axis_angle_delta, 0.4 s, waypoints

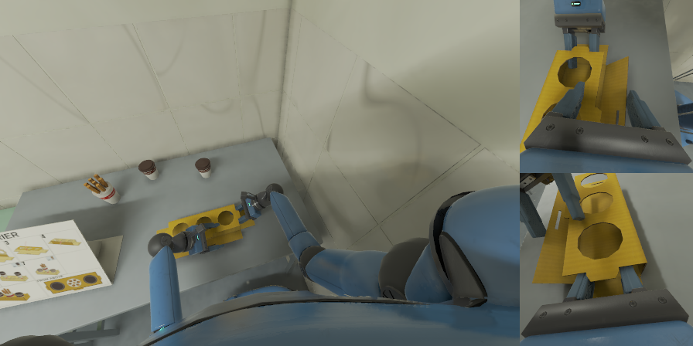R 471 14 870, -7 80 -60, 100 8 0, 43. L 392 93 910, 22 -69 -69, -97 -8 -23, 74. Base. Camera 98 -16 1693, 58 -13 -80, -22 -98 0

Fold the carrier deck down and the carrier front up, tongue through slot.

right position: -0.1 0.0 -1.0; rotation: -0.97 0.24 0.03 1.1; gripper: 4.3
left position: 1.9 0.2 0.4; rotation: -0.08 1.00 0.04 5.1; gripper: 5.7
base: 0.0 0.0 0.0
